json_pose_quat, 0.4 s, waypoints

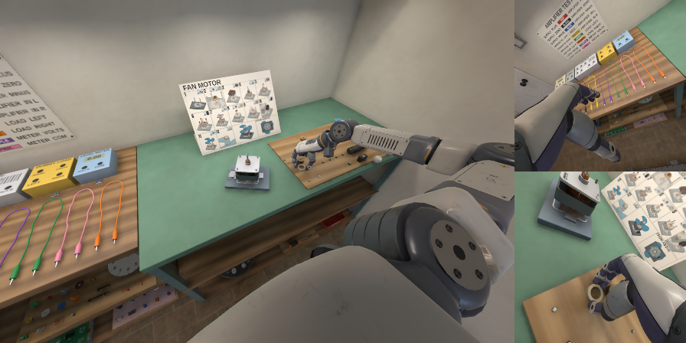R 421 -497 23, 0 0 -100, 91 41 0, 27, tips 15 21 125, 24 64 125, 6 62 125, -10 40 58, -21 39 53. L 380 400 304, 0 0 -100, -100 0 0, 96, tips 15 12 123, 21 -106 124, 4 -106 125, -13 -107 122, -28 -104 102. Base. Camera 114 -47 531, 55 -40 -73, -59 -81 0
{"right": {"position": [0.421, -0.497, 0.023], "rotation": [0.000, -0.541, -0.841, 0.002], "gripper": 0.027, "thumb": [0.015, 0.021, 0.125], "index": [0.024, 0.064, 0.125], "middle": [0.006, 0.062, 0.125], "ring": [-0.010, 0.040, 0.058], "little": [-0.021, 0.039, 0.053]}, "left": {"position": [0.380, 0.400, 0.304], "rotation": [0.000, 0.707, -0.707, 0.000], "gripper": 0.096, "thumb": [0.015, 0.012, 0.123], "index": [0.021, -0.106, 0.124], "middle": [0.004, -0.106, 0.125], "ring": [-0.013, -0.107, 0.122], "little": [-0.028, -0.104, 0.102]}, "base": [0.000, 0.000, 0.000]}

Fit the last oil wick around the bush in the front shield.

{"right": {"position": [0.422, -0.497, 0.036], "rotation": [0.000, -0.541, -0.841, 0.000], "gripper": 0.012, "thumb": [0.016, 0.032, 0.123], "index": [0.023, 0.059, 0.124], "middle": [0.006, 0.058, 0.124], "ring": [-0.010, 0.042, 0.056], "little": [-0.021, 0.040, 0.052]}}
